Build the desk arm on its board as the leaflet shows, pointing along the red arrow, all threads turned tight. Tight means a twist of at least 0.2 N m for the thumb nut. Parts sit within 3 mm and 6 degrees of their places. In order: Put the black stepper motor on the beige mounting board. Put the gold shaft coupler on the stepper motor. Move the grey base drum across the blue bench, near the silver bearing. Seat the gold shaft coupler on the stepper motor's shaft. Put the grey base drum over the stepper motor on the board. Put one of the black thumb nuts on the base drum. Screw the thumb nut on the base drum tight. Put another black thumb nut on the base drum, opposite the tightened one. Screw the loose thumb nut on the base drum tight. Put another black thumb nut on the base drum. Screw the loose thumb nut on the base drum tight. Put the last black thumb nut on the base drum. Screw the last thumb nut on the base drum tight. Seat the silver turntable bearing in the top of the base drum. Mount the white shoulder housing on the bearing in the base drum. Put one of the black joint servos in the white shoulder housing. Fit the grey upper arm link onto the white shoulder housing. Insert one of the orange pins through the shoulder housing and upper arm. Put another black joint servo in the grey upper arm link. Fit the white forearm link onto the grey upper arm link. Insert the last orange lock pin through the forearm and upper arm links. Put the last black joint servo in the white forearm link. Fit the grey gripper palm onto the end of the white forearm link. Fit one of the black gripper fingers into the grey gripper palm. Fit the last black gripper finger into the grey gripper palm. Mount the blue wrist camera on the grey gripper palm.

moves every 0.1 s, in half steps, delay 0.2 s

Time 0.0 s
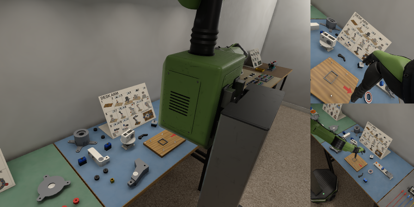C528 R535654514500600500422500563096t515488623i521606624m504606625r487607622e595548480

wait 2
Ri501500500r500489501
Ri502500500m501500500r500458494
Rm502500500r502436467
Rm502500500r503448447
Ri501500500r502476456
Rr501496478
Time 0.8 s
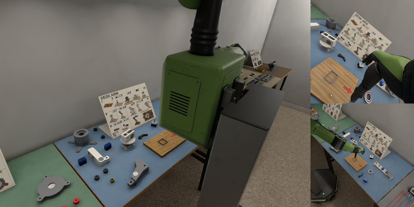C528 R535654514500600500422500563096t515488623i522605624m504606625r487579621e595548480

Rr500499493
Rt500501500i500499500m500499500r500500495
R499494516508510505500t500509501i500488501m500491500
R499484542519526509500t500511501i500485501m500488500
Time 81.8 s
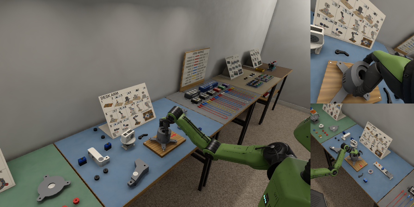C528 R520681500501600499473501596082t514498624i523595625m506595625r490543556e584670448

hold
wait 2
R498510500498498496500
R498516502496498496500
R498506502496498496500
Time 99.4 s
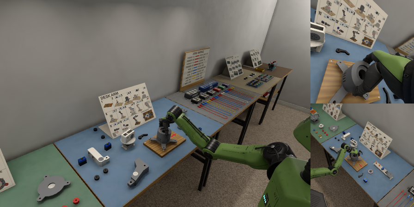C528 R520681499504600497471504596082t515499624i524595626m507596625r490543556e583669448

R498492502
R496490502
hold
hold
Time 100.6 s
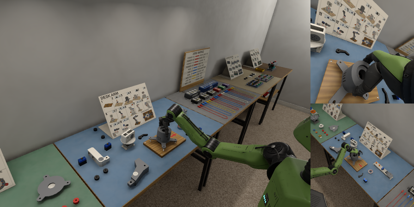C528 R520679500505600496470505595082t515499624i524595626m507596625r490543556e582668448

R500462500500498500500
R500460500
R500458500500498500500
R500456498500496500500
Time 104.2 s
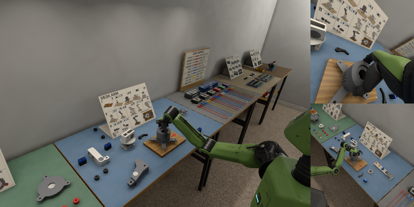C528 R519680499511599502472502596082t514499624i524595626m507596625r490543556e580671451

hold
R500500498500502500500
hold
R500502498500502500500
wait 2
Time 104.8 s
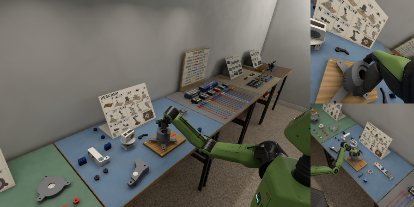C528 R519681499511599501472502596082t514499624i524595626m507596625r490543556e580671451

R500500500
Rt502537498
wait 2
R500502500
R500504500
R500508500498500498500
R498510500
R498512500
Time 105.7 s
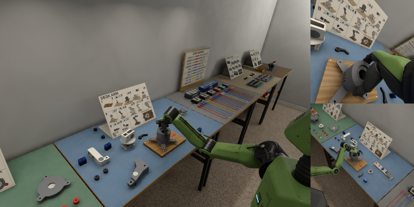C528 R520681499511599501473502596082t514499624i524595626m507596625r490543556e580671451

R498514500
R498516500
R496520500
R496524502
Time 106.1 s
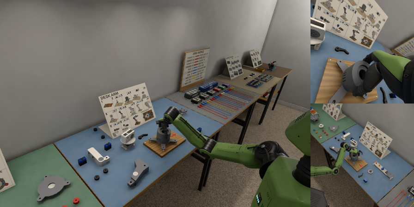C528 R520681499511599502473501596082t514499624i523595626m507596625r490543556e580671451

R496526502
R496502502498500498500
Ri499481501m499482499
hold
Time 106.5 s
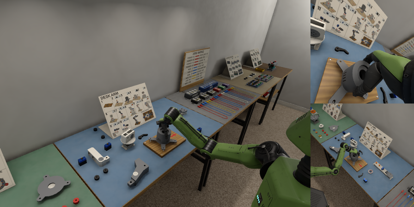C528 R520682499510599502473501596082t514499624i523595626m507596625r490543556e581672451

hold
hold
hold
R498486500498500498500
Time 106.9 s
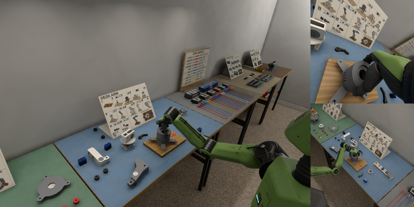C528 R520681499511599502473501596082t514499624i523595626m506596625r490543556e580671451

R498468498498498498500
R498456500
R500456498500498500500
R500458500500498500500
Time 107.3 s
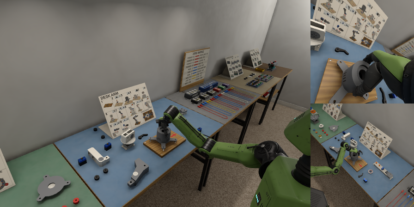C528 R519679499511599501472502596082t515499624i524595626m506596625r490543556e579670452

R500460500500496500500
R500456500
R502454498500496500500
R502466500t501537498m501482499
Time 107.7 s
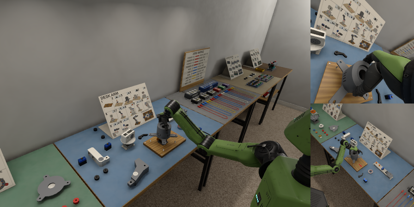C528 R519670499511599501470503595082t515499624i524595626m506596625r490543556e576666453

hold
R500498500
hold
B500500499
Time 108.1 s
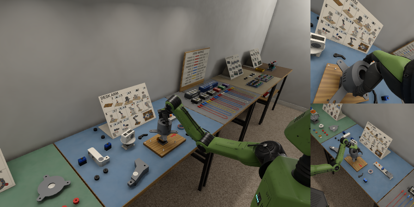C528 R520664499511599501468503595082t514499624i524595626m506596625r490543556e575662454

B503500493
B509500480
B516500465
R500500502500502500500 B522499452
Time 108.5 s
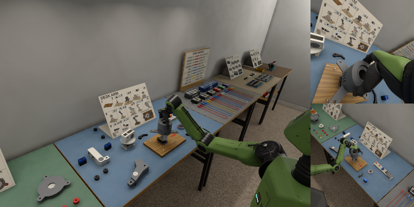C528 R520664499511599501469503595082t514499624i524595626m507596625r490543556e575662454

R502500502 B527499441
B532498432
B535498426
R500500502 B536498423
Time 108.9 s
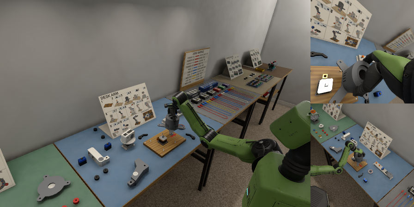C528 R536664517511599499484503599082t514499624i524595626m507596625r490543556e582662462

B535498423
B534498424
B532498429
B528498438
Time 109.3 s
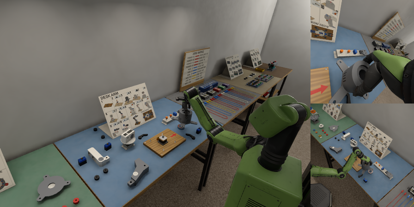C528 R562664537510599497506503600082t514499624i524595626m507596625r490543556e594662473

B523499450
B517499464
R498496496 B511499478
B504500490
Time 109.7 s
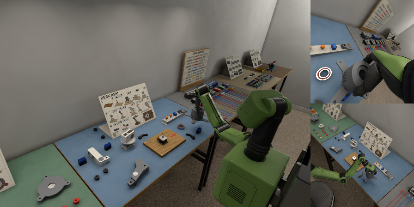C528 R583664548510599495521503598082t514499624i524595626m507596625r490543556e607662480

R496498496
hold
R500498498
hold
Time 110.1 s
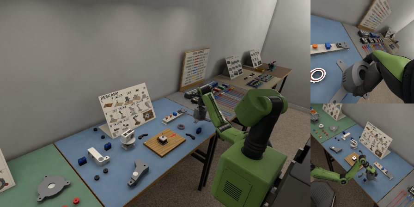C528 R588664549509599495525503597082t514499624i524595626m507596625r490543556e610662482

hold
hold
R509508521
R519520543500498498500
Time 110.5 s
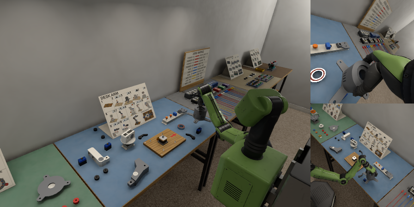C528 R588664549509599495525503597082t514499624i524595626m507596625r490543556e610662481

R528534560500498496500
R534542566500498496500
R538550567500498496500
R540554561500498496500t501537498i497481501m501481499
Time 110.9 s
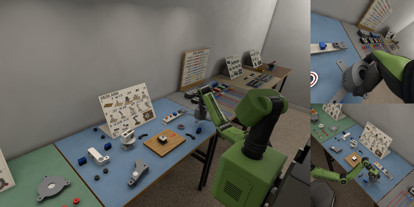C528 R592669558511599495524503597082t514499624i524595626m507596625r490543556e611661482

R535556546
R528554532
R515548517502500498500
R506540506
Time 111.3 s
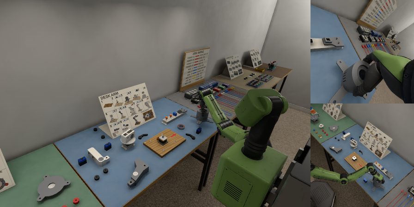C528 R599679569513599494523503597082t514499624i524596626m507596625r490543556e612658483

R500522500
hold
R500498498500500500500
hold
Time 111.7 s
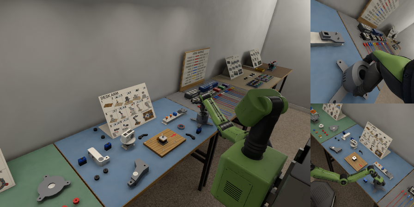C528 R601688571514599495523502597082t514499624i524596626m507596625r490543556e612660483

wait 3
R498500498
R498502498502502502500
R498506498502504502500
R500506498
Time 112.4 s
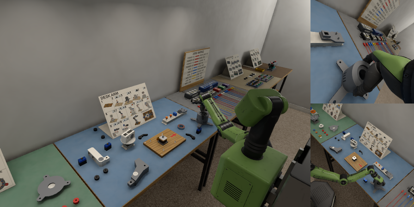C528 R601688571514599494524502597082t514499624i524596626m507596625r490543556e612660483

R500506498
R500506500
R500504500
hold
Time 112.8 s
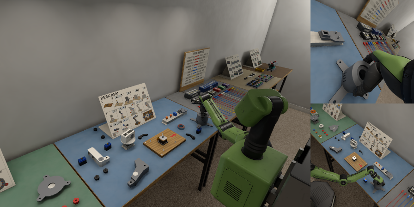C528 R601689571513599495525502597082t514499624i524596626m507596625r490543556e613661482

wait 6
R500500498
hold
hold
hold
R500502500t501519501i498490501m501491500
Rt500499500i500499500m500499500
Rt500499500i500502500m500502500
Rt500498500i500503500m500503500
Rt500498500i500503500m500504500
Rt501494499i500506499m500506500r500499502
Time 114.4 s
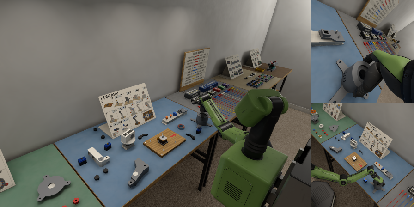C528 R601690571513599495525502597087t513496624i524597625m507598625r490543556e612661482

Rt501493499r500498506
Rt501495500i500503500r500497507
Rt501499500r500498506
Rm499500500r500500505
Rr500500503
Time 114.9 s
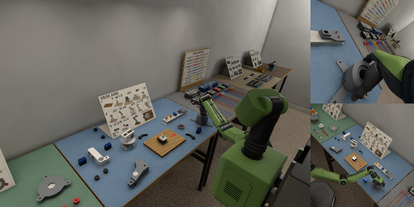C528 R601690571513599495525502597096t514489623i524604625m507604625r490541561e613661482

Rt501503501
hold
Rt501504501
hold
R500498500t501505502i499498501
R500492500e500494500
R500484500e500484500
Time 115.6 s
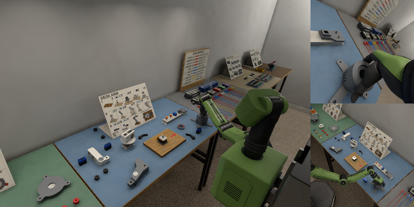C528 R601690571513599495525502597096t515488622i524605625m506604625r490540566e612661482

R500472498t500503500e500472498
R500464498t499499499e500464498
R500458498t499497499i500501500e500458500
R500452500e500454502
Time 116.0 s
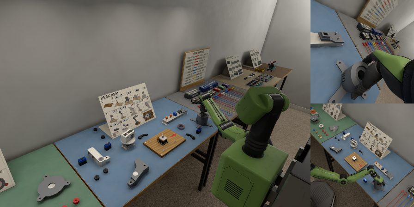C528 R601687571513599495525502597095t516493625i523603625m506604625r490540566e613658482

R500446500e500452502
R500446500e500454502
R500454500e500458500
R500460500e500460500
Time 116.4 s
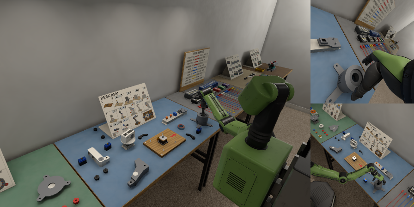C528 R601677571513599495525502597096t515490624i523603625m506604625r490540566e613649482

R500462500e500460500
R498462498e500460500
R498458498e500458500
R500454498e500456500
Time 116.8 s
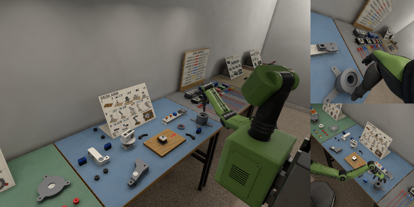C528 R601668571513599495525502597096t515490624i523603625m506604625r490540566e613640482

R500454500e500456500
R500458500e500458500
R500460500e500458500
R500460500e500458500
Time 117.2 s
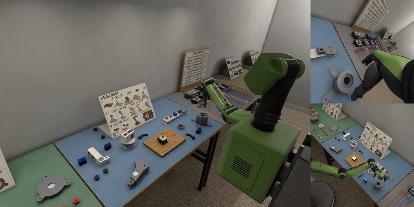C528 R601659571513599495525502597096t515490624i523603625m506604625r490540566e613632482

R500456500e500456500
R500458500e500458500
R500458500e500458500
R500460498e500460500
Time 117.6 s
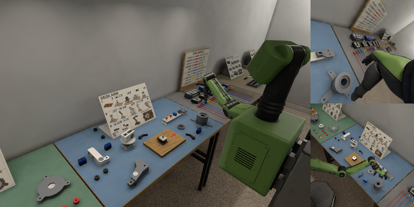C528 R601651571513599495525502597096t515490624i523603625m506604625r490540566e613623482

R498458498e500458500
R500456500e500456500
R500456500e500456500
R500458500e500458500
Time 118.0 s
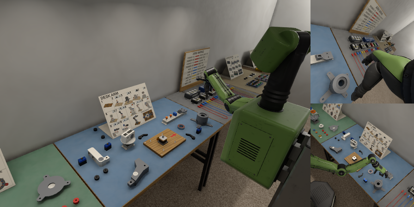C528 R601643571513599495525502597096t515490624i523603625m506604625r490540566e613615482

R500460500e500460500
R500458500e500460500
R498460498e500460500
R498456498e500456500
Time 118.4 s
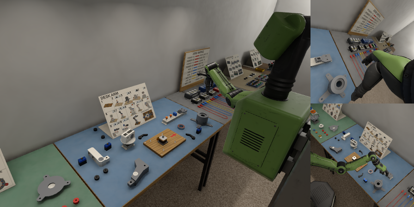C528 R601634571513599495525502597096t515490624i523603625m506604625r490540566e613606482

R500456498e500454500
R500458500e500456500
R500468500e500460498
R500478500e500472498
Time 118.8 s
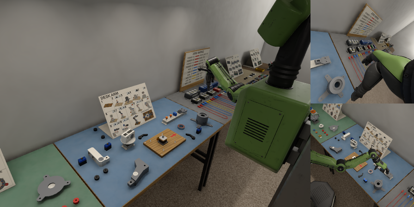C528 R601625571513599495525502597096t515490624i523603625m506604625r490540566e613597482

R500488500e500484500
hold
hold
hold
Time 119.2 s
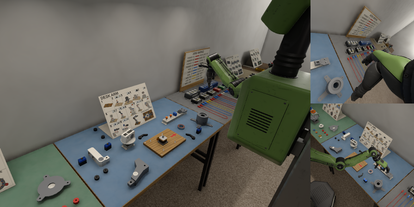C528 R601620571513599495525502597096t515490624i523603625m506604625r490540566e613591482

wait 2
Rt500499500i499502499m499487499
Ri496502499m499461489
R500498500t500498500i493503499m499445466
Ri493504498m501455453
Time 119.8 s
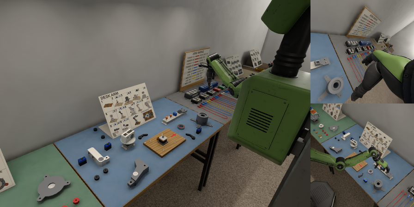C528 R601620571513599495525502597096t515490624i523603625m506601625r490540566e613591482

Rm501478461
Rm501495481
Rm500499494
Rt500499500
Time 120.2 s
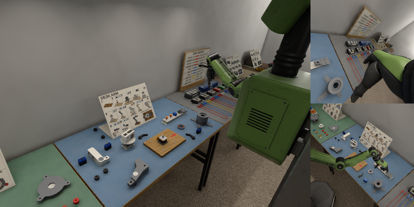C528 R601620571513599495525502597072t515488623i515605624m506544580r490540566e613591482

Rm500500499
hold
hold
R501498478500502496500t500503501i500492502
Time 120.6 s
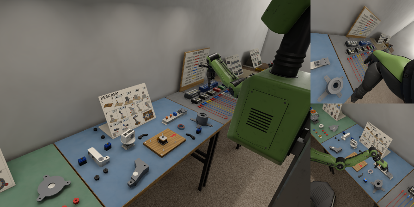C528 R601620571513599495525502597072t515488623i515606624m506543575r490540566e613591482

R503496454501504492500t500511502i500483502
R505498432501506490500t500511501i500484501
R503498422501506490500t500513500i500489500
R503500424499506490500t500510500i500490500
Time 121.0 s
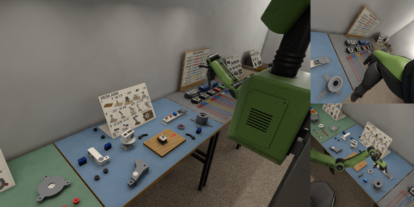C528 R601619567515599495527501596065t515491624i515597625m506544574r490540566e615594480

R502500438499504492500t500511500i500488500
R500502464t500513500i500489500
R499502486t500511500i500495500
Rt500510500i500495500
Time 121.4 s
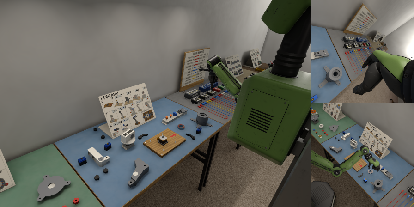C528 R602619552521598495530498595042t515506625i515581626m506544574r490540566e622602475

Rt500500499i500496500
Rt501510498i502484497m500500498r500500499
Rt500503500i500498500m501500500r500500501
R500498500m500500501
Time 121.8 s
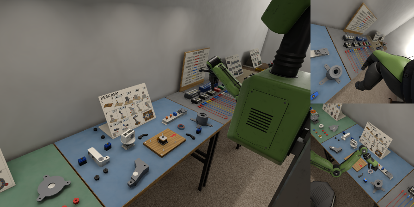C528 R602620551522597495530498595026t515518624i515574626m506544574r490540566e623603474

Rt499500501m500500501r500500501
hold
hold
hold
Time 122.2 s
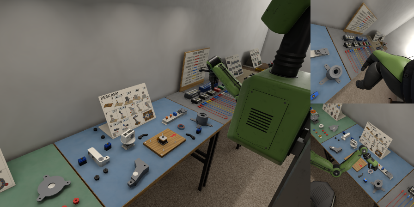C528 R602619551522597495530499595022t515521624i515571626m506543574r490540566e623603474

B500500501
B501500506
B502500517
B504500531
R494500500 B505500544
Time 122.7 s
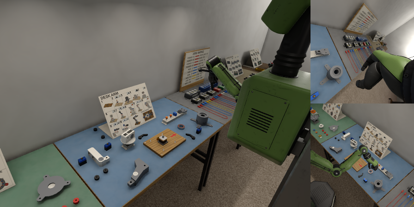C528 R601619551522597495529499596021t515522624i515572626m506544574r490540566e622603474

R492500499 B506500554
B507500563
B509501571
R498498500500500500500 B510501578
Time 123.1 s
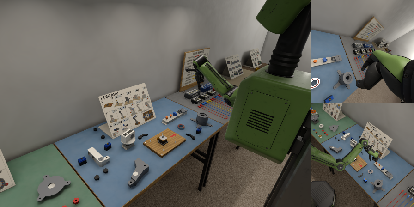C528 R574619552522598498517499599021t515522624i515572626m506544574r490540566e608603478

B510501581
B510501582
B510501581
B509501578
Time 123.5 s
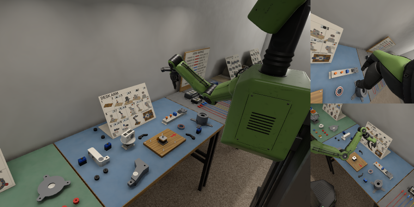C528 R529619546522598502494499600021t515522624i515572626m506544574r490540566e580603482

B508501573
B508501567
B507501558
R502500500 B506500548
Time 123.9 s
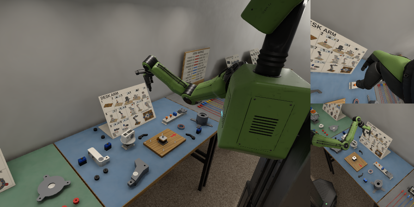C528 R488619531521598507473499596021t515522624i515572626m506544574r490540566e551603479

B504500536
B503500524
hold
R504498502
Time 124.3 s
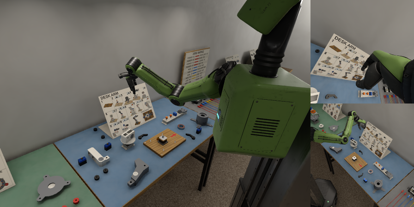C528 R466619518520597510461499592021t515522624i515572626m506544574r490540566e533603474

R502500502
hold
hold
hold
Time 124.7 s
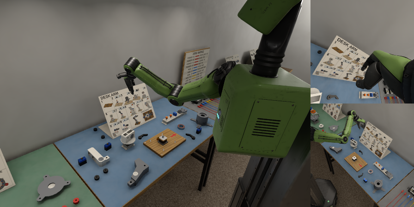C528 R465619517520597510460499592021t515522624i515572626m506544574r490540566e531603473

R510528495496510500500
R522556494492522499500
R533578490488532497500
R535582490488534497500
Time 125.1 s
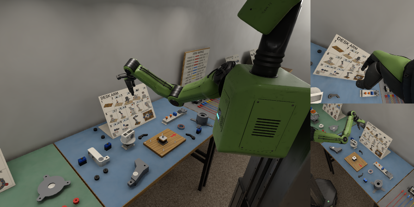C528 R466623516521598508464500593021t515522624i515572626m506544574r490540566e531603473

R539584489490536497500
R541582489492536497500
R547580487494536496500
R549578487496536494500
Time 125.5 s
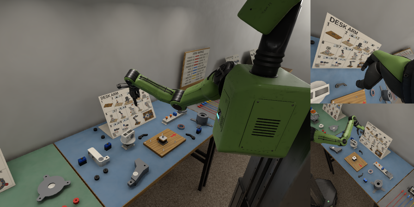C528 R474640514522597495488508599021t515522624i515572626m506544574r490540566e534608471

R553576488498536494500
R553574488498536494500
R557574486501536492500
R559570486503536492500
